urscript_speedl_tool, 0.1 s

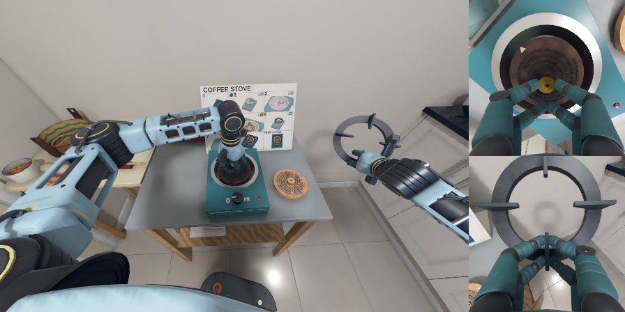R 438 410 353, 32 58 75, 92 0 -39, 0, tips 19 -7 131, 19 7 130, -19 8 130, -19 -7 130. L -11 461 356, 0 100 0, 82 0 -57, 18, tips 19 17 130, 19 -17 130, -19 -5 126, -19 6 127. Base. Head 14 48. Camera 559, 0 74 67, 100 0 0

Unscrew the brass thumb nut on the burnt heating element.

speedl(in_tool([-0.001, 0.003, 0.002, 0.00, 0.00, 0.00]), a=5) # right
rq_move(254) # right
set_thumb([0.000, 0.000, 0.000]) # right
set_index([0.000, 0.000, 0.000]) # right
set_middle([0.000, 0.000, 0.000]) # right
set_ring([0.000, 0.000, 0.000]) # right
speedl(in_tool([-0.003, 0.024, -0.001, 0.01, 0.01, -1.11]), a=5) # left
rq_move(248) # left
set_thumb([0.000, 0.000, 0.000]) # left
set_index([0.000, 0.000, 0.000]) # left
set_middle([0.000, 0.000, 0.000]) # left
set_ring([0.000, 0.000, 0.000]) # left
set_base([0.000, 0.000, 0.00])
set_head([0.00, 0.00])
